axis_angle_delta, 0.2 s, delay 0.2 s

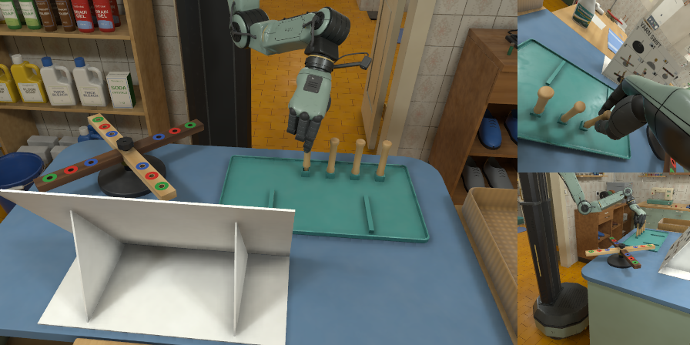R 637 80 951, -5 -7 -100, 82 -57 0, 2, tips 19 40 149, 22 69 151, 8 52 81, -13 49 72. Camera 1379 -249 1480, -76 21 -61, 27 96 0

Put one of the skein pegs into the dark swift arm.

position: -0.5 -5.8 3.7; rotation: 0.00 -0.04 1.00 3.9; gripper: 0.0; thumb: 0.1 1.1 -0.3; index: 0.1 -1.0 -0.3; middle: 0.0 0.1 -0.5; ring: 0.0 0.2 -0.4
